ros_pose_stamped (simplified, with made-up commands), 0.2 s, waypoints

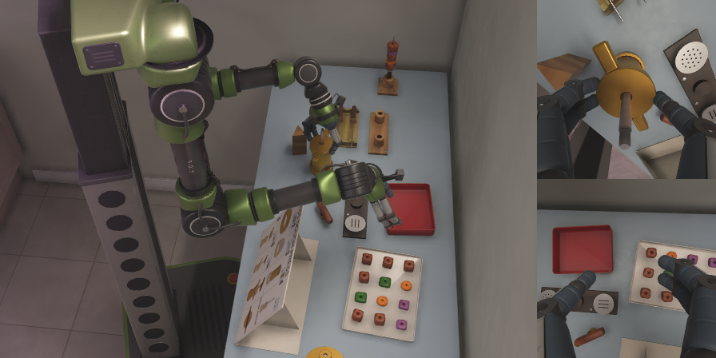R 552 -180 944, 49 -8 -87, -17 -99 0, 74, tips 0 -46 145, 12 45 147, -12 45 146. L 451 137 875, -2 1 -100, 52 -86 -2, 61, tips 0 40 145, 12 -38 146, -12 -39 146. Base. Camera 89 -1247 2409, 9 64 -76, 98 -18 -3
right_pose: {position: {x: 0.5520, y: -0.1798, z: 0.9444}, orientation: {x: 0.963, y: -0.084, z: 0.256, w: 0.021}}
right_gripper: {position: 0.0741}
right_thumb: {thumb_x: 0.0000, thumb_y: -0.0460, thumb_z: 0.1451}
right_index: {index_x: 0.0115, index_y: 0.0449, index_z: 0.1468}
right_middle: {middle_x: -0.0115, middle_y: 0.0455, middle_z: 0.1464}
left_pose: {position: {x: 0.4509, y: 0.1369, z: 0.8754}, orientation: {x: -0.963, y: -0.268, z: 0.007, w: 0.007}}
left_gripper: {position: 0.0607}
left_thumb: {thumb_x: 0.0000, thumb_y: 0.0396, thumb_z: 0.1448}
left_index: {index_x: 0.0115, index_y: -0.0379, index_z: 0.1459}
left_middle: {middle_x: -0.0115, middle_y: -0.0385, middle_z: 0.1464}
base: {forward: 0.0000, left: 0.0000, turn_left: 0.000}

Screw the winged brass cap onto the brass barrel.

right_pose: {position: {x: 0.5522, y: -0.1803, z: 0.9438}, orientation: {x: 0.963, y: -0.084, z: 0.256, w: 0.021}}
right_gripper: {position: 0.0744}
right_thumb: {thumb_x: 0.0000, thumb_y: -0.0461, thumb_z: 0.1448}
right_index: {index_x: 0.0115, index_y: 0.0451, index_z: 0.1471}
left_pose: {position: {x: 0.4529, y: 0.1365, z: 0.8674}, orientation: {x: -0.863, y: -0.505, z: 0.003, w: 0.004}}
left_gripper: {position: 0.0461}
left_thumb: {thumb_x: 0.0000, thumb_y: 0.0038, thumb_z: 0.1341}
left_index: {index_x: 0.0115, index_y: -0.0077, index_z: 0.1378}
left_middle: {middle_x: -0.0115, middle_y: -0.0101, middle_z: 0.1399}
base: {forward: 0.0001, left: -0.0003, turn_left: 0.001}
